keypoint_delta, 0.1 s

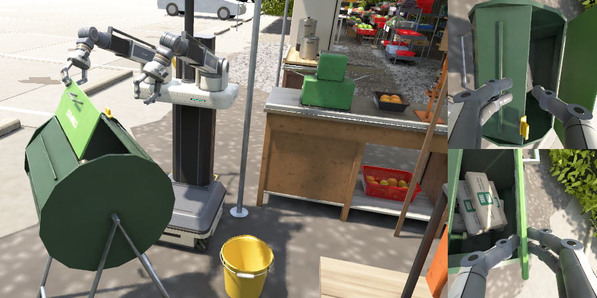R -602 404 1418, -12 72 -69, -72 -54 -44, 5, tips 0 -11 144, 12 12 145, -12 11 145. L -292 417 1321, -39 83 -39, -71 -55 -44, 27, tips 0 23 146, 12 -22 146, -12 -22 146. Camera 1570, 2 42 91, 100 -6 0

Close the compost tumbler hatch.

R543523512459493501469494507t500503499i500499500m500498500 L465507496484491504488500505t500500500i500500500m500500500
